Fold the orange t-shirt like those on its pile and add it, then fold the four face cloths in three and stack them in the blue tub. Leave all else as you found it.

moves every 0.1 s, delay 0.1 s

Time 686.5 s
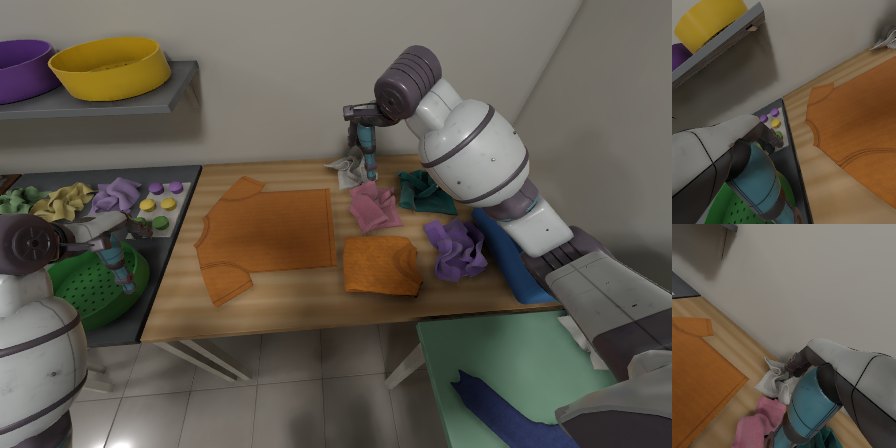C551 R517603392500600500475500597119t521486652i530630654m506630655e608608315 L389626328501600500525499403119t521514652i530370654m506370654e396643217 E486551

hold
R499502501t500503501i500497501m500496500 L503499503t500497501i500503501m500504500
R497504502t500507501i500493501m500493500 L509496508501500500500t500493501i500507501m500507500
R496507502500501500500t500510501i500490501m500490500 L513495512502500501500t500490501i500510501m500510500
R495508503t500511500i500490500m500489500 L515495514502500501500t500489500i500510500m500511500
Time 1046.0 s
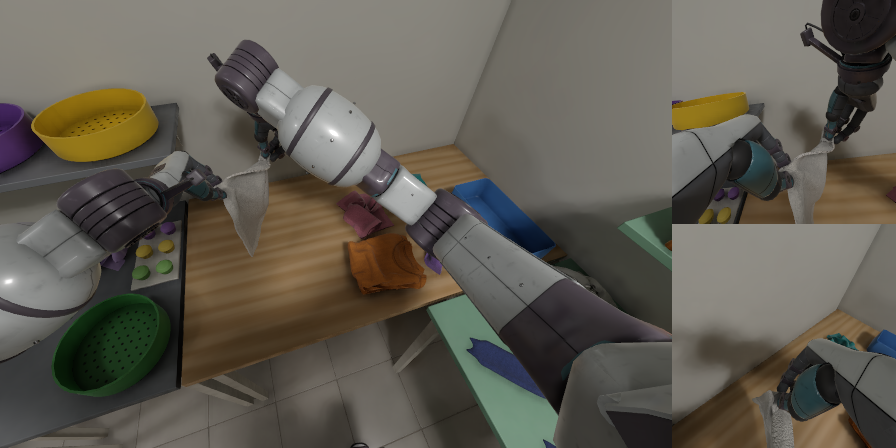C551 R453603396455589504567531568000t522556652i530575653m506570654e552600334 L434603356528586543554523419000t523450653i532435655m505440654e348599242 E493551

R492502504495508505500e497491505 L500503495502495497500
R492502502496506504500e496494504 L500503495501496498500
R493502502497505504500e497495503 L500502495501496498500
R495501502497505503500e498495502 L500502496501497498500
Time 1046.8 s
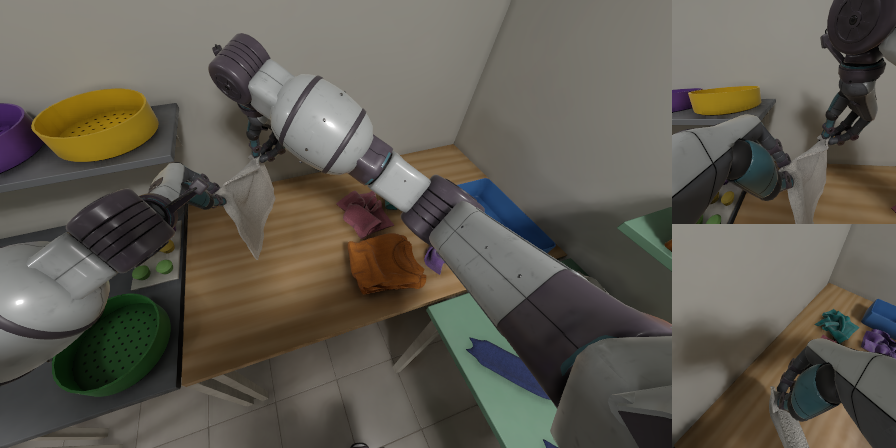C551 R448605398447585503572543554000t521556652i530575653m506570654e550596336 L434605353528583547563521425000t523450653i532435655m505440654e349602239 E493551

L500499500
hold
hold
hold
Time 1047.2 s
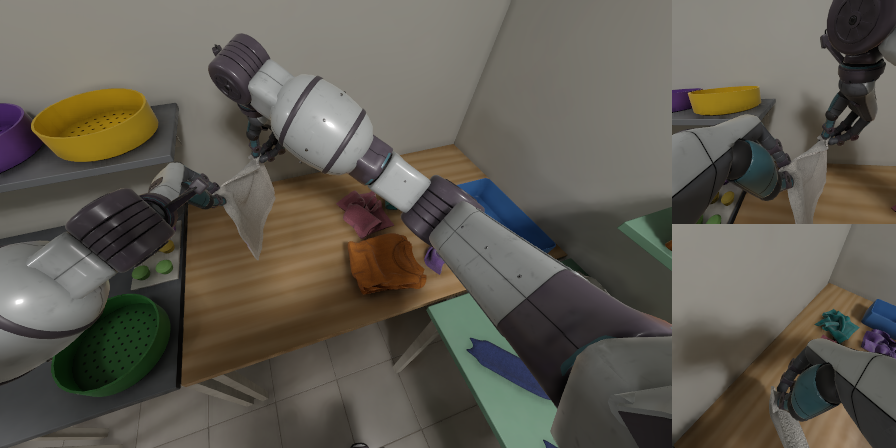C551 R448604398447585503572543555000t521556652i530575653m506570654e550596336 L434604353528583547563522425000t523450653i532435655m505440654e349602240 E493551

hold
hold
hold
hold
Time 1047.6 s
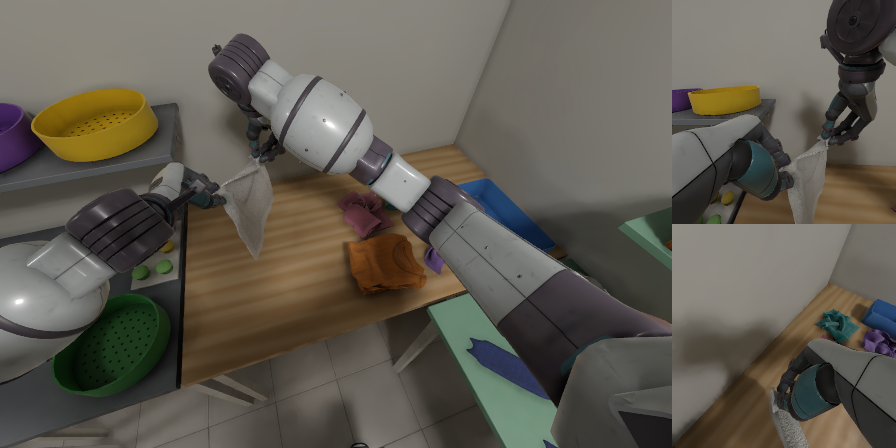C551 R448604398447585503572543555000t521556652i530575653m506570654e550596336 L434604353528583547563522425000t523450653i532435655m505440654e349602240 E493551

hold
hold
hold
hold
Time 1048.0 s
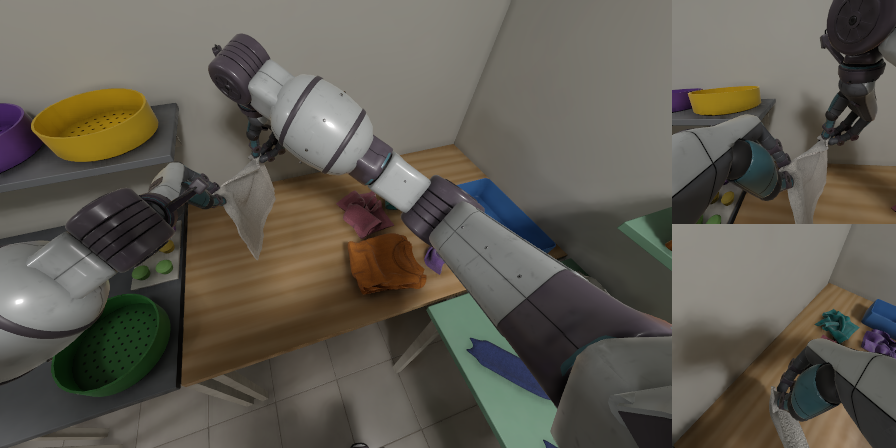C551 R448604398447585503572543555000t521556652i530575653m506570654e550596336 L434604353528583547563522425000t523450653i532435655m505440654e349602240 E493551

hold
hold
hold
hold
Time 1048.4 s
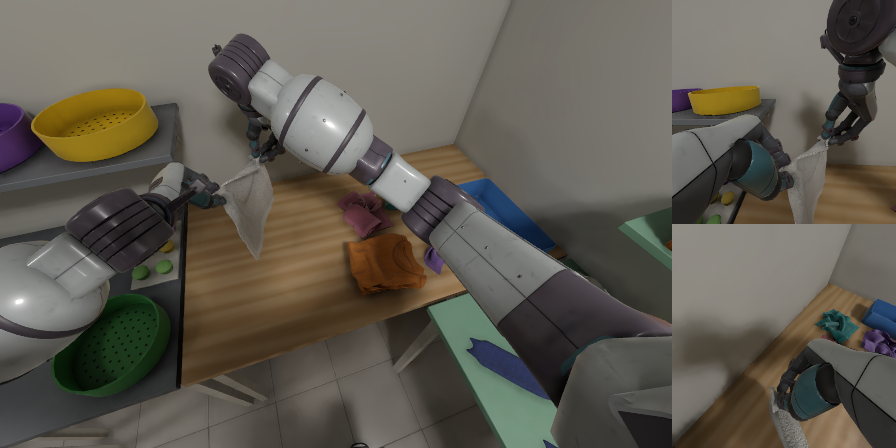C551 R448604398447585503572543555000t521556652i530575653m506570654e550596336 L434604353528583547563522425000t523450653i532435655m505440654e349602240 E493551

hold
hold
hold
hold
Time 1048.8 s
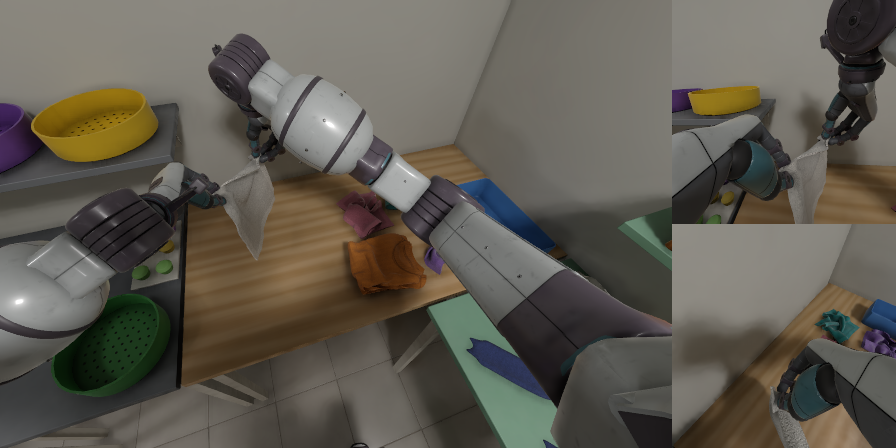C551 R448604398447585503572543555000t521556652i530575653m506570654e550596336 L434604353528583547563522425000t523450653i532435655m505440654e349602240 E493551

hold
hold
hold
hold
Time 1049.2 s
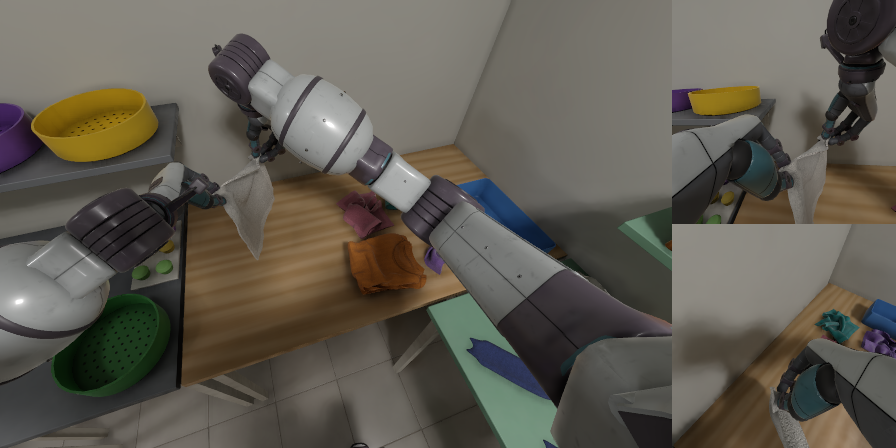C551 R448604398447585503572543555000t521556652i530575653m506570654e550596336 L434604353528583547563522425000t523450653i532435655m505440654e349602240 E493551

R502507500499500500500e507496502 L501504500
R504515499499499500500e515492504 L502509499500500501500
R506520499499499499500e519491504 L504512499
R508521498498498499500e518492504 L506513499499500501500
